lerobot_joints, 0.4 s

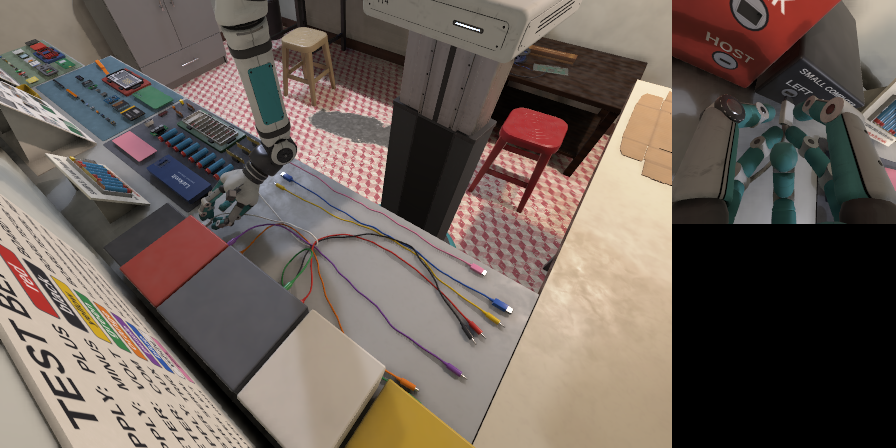R joints 21 83 100 -5 -58 96, 609 -193 42, 79 -23 -57, -33 -94 -9, 23, tips 0 -29 146, 28 -9 147, 6 7 146, 12 -17 93, -8 -3 146. Torso joints 940. Base. Camera 717 393 669, -40 -44 -80, -72 70 -3
{"j1.pos": 21.4, "j2.pos": 83.0, "j3.pos": 99.7, "j4.pos": -5.3, "j5.pos": -58.2, "j6.pos": 95.9, "grip.pos": 15, "thumb_x.pos": 0.0, "thumb_y.pos": -28.7, "thumb_z.pos": 146.3, "index_x.pos": 27.8, "index_y.pos": -8.9, "index_z.pos": 147.0, "middle_x.pos": 5.9, "middle_y.pos": 7.0, "middle_z.pos": 146.4, "ring_x.pos": 12.4, "ring_y.pos": -17.3, "ring_z.pos": 93.0, "little_x.pos": -8.1, "little_y.pos": -3.2, "little_z.pos": 146.4, "t1.pos": 940.0, "forward.pos": 0.0, "left.pos": 0.0, "turn_left.pos": 0.0}

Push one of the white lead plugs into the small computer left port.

{"j1.pos": 20.6, "j2.pos": 84.5, "j3.pos": 98.9, "j4.pos": -3.3, "j5.pos": -61.8, "j6.pos": 90.6, "grip.pos": 14, "thumb_x.pos": 0.0, "thumb_y.pos": -28.8, "thumb_z.pos": 146.3, "index_x.pos": 28.1, "index_y.pos": -9.0, "index_z.pos": 147.4, "middle_x.pos": 3.8, "middle_y.pos": 5.2, "middle_z.pos": 145.1, "ring_x.pos": 12.3, "ring_y.pos": -17.3, "ring_z.pos": 93.2, "little_x.pos": -5.7, "little_y.pos": -2.0, "little_z.pos": 145.1, "t1.pos": 940.0, "forward.pos": 0.1, "left.pos": 0.0, "turn_left.pos": 0.0}
